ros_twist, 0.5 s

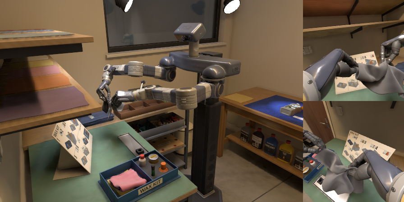R 515 -282 1100, -9 59 -80, 99 17 2, 0, tips 16 36 125, 25 50 126, 3 47 125, -10 43 56, -22 42 51. L 522 -135 1127, 36 -63 -69, -82 13 -55, 0, tips 16 -39 126, 23 -51 126, 7 -49 127, -10 -43 56, -22 -41 51. Base. Camera 955 988 1576, -49 -80 -35, -85 53 -3

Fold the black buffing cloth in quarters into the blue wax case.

right_twist: {linear: {x: -0.006, y: 0.016, z: -0.035}, angular: {x: 0.10, y: 0.06, z: -0.04}}
right_gripper: {position: 0.000}
right_thumb: {thumb_x: 0.000, thumb_y: 0.000, thumb_z: 0.000}
right_index: {index_x: 0.000, index_y: 0.000, index_z: 0.000}
right_middle: {middle_x: 0.000, middle_y: 0.000, middle_z: 0.000}
right_ring: {ring_x: 0.000, ring_y: 0.000, ring_z: 0.000}
right_little: {little_x: 0.000, little_y: 0.000, little_z: 0.000}
left_twist: {linear: {x: 0.004, y: 0.024, z: 0.016}, angular: {x: 0.54, y: -0.27, z: 0.15}}
left_gripper: {position: 0.000}
left_thumb: {thumb_x: 0.000, thumb_y: 0.000, thumb_z: 0.000}
left_index: {index_x: 0.000, index_y: 0.000, index_z: 0.000}
left_middle: {middle_x: 0.000, middle_y: 0.000, middle_z: 0.000}
left_ring: {ring_x: 0.000, ring_y: 0.000, ring_z: 0.000}
left_little: {little_x: 0.000, little_y: 0.000, little_z: 0.000}
cmd_vel: {linear: {x: 0.000, y: 0.000}, angular: {z: 0.000}}
